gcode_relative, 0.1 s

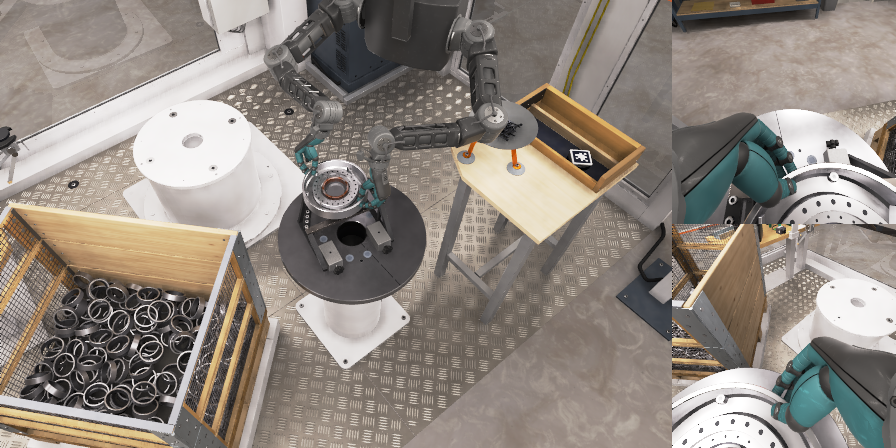R 622 -93 600, 41 38 -83, 7 -92 -38, 5, tips 16 33 123, 24 53 125, 5 53 124, -10 42 57. L 661 125 601, 28 -49 -83, -33 -86 40, 3, tips 15 -33 123, 24 -50 123, 7 -53 125, -10 -40 59. Base. Camera 1540 524 1908, -49 -28 -83, -46 89 -3

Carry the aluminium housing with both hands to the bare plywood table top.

T1 G91 G1 X13.7 Y8.9 Z6.2 A0.2 B-0.1 C1.1 S0.0
T2 G91 G1 X9.1 Y9.5 Z9.8 A-0.4 B-0.1 C1.2 S0.0
